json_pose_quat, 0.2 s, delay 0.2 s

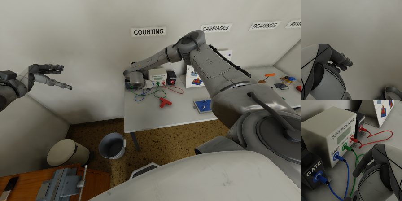R 706 -206 95, 46 13 -88, -2 -99 -16, 27, tips 15 21 123, 16 81 124, 7 47 80, -11 43 71. L 617 199 388, 36 -69 -63, -93 -27 -24, 104, tips 9 10 133, 25 -112 135, 7 -113 135, -11 -113 131. Base. Camera 127 -27 676, 58 -23 -78, -37 -93 0
{"right": {"position": [0.706, -0.206, 0.095], "rotation": [0.075, -0.968, 0.029, -0.236], "gripper": 0.027, "thumb": [0.015, 0.021, 0.123], "index": [0.016, 0.081, 0.124], "middle": [0.007, 0.047, 0.080], "ring": [-0.011, 0.043, 0.071]}, "left": {"position": [0.617, 0.199, 0.388], "rotation": [0.163, 0.689, -0.583, 0.400], "gripper": 0.104, "thumb": [0.009, 0.010, 0.133], "index": [0.025, -0.112, 0.135], "middle": [0.007, -0.113, 0.135], "ring": [-0.011, -0.113, 0.131]}, "base": [0.000, 0.000, 0.000]}

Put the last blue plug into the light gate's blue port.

{"right": {"position": [0.673, -0.198, 0.110], "rotation": [0.097, -0.968, -0.037, -0.228], "gripper": 0.038, "thumb": [0.013, 0.014, 0.127], "index": [0.016, 0.089, 0.129], "middle": [0.007, 0.048, 0.080]}}
